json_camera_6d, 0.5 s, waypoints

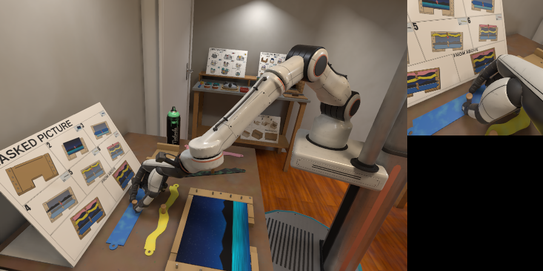R -206 209 687, -48 87 9, -56 -39 73, 7, tips 29 42 177, 30 89 178, 8 51 102, -13 47 96, -28 48 88. Base. Camera 519, 7 -90 -43
{"arm": {"position": [-0.206, 0.209, 0.687], "rotation": [-0.672, -0.296, -0.679, -0.564, -0.390, 0.728], "gripper": 0.007, "thumb": [0.029, 0.042, 0.177], "index": [0.030, 0.089, 0.178], "middle": [0.008, 0.051, 0.102], "ring": [-0.013, 0.047, 0.096], "little": [-0.028, 0.048, 0.088]}, "base": [0.000, 0.000, 0.000]}

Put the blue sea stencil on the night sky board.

{"arm": {"position": [-0.206, 0.209, 0.687], "rotation": [-0.672, -0.297, -0.679, -0.563, -0.390, 0.728], "gripper": 0.000, "thumb": [0.028, 0.053, 0.177], "index": [0.030, 0.075, 0.174], "middle": [0.008, 0.050, 0.103], "ring": [-0.013, 0.047, 0.095], "little": [-0.026, 0.048, 0.089]}, "base": [0.000, 0.000, 0.000]}
